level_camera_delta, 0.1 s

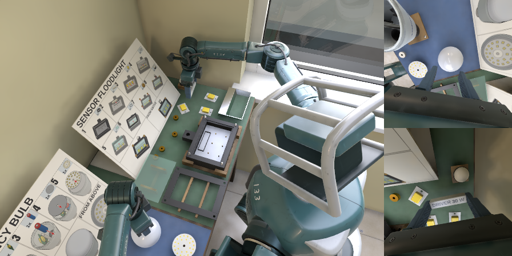R -51 897 829, -1 100 0, 27 0 96, 79. L -189 820 249, 0 100 0, -62 0 78, 50. Base. Camera 1721, -4 82 57, 100 5 0

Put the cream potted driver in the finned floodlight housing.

R510472451500502500496 L500500500 B500500500
